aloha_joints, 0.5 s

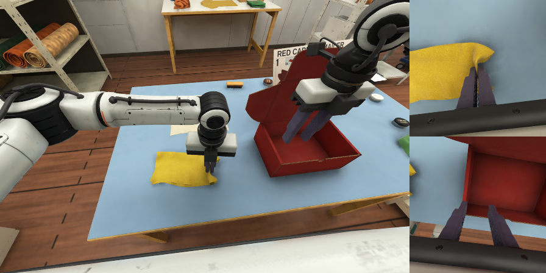R joints 132 63 -125 121 -72 84 -131, 375 -286 162, 0 0 -100, 4 -100 0, 44. L joints 83 6 -95 96 82 -85 82, 373 -47 21, 0 0 -100, -16 -99 0, 4. Torso joints 325. Base. Head -6 52. Camera 145 -7 487, 62 -6 -78, -10 -100 0
[1.444, 0.097, -1.658, 1.672, 1.434, -1.488, 1.428, 0.03, 2.307, 1.092, -2.183, 2.109, -1.263, 1.463, -2.278, 0.34, 0.325, 0.000, 0.000, 0.000, -0.099, 0.902]

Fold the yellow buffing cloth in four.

[1.439, 0.319, -1.549, 1.840, 1.482, -1.412, 1.358, 0.05, 2.307, 1.092, -2.183, 2.110, -1.264, 1.463, -2.277, 0.34, 0.325, 0.000, 0.000, 0.000, -0.098, 0.902]
